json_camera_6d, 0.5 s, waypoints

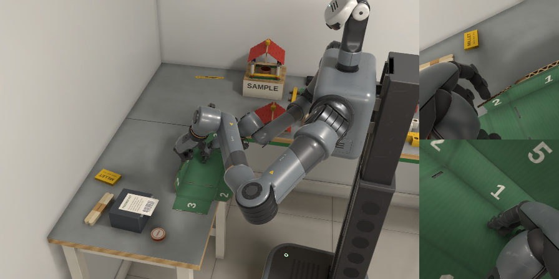R 40 86 1764, -3 79 62, -97 -16 16, 96, tips 17 -13 121, 29 106 123, 6 109 124, -18 107 121. L -53 58 1548, 29 63 72, 95 -11 -28, 29, tips 17 -15 108, 27 -78 109, 6 -44 75, -13 -40 66. Base. Camera 1152, -1 -80 -61
{"right": {"position": [0.040, 0.086, 1.764], "rotation": [-0.230, 0.595, -0.770, -0.973, -0.164, 0.164], "gripper": 0.096, "thumb": [0.017, -0.013, 0.121], "index": [0.029, 0.106, 0.123], "middle": [0.006, 0.109, 0.124], "ring": [-0.018, 0.107, 0.121]}, "left": {"position": [-0.053, 0.058, 1.548], "rotation": [0.095, -0.766, 0.636, 0.953, -0.114, -0.280], "gripper": 0.029, "thumb": [0.017, -0.015, 0.108], "index": [0.027, -0.078, 0.109], "middle": [0.006, -0.044, 0.075], "ring": [-0.013, -0.040, 0.066]}, "base": [0.000, 0.000, 0.000]}

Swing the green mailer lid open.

{"right": {"position": [0.039, 0.094, 1.770], "rotation": [-0.234, 0.593, -0.770, -0.972, -0.148, 0.182], "gripper": 0.088, "thumb": [0.021, -0.007, 0.123], "index": [0.029, 0.106, 0.124], "middle": [0.006, 0.107, 0.125], "ring": [-0.018, 0.107, 0.121]}, "left": {"position": [0.003, 0.096, 1.560], "rotation": [0.136, -0.884, 0.448, 0.958, 0.001, -0.287], "gripper": 0.029, "thumb": [0.017, -0.015, 0.108], "index": [0.027, -0.078, 0.109], "middle": [0.006, -0.044, 0.075], "ring": [-0.013, -0.040, 0.066]}, "base": [0.000, 0.000, 0.000]}
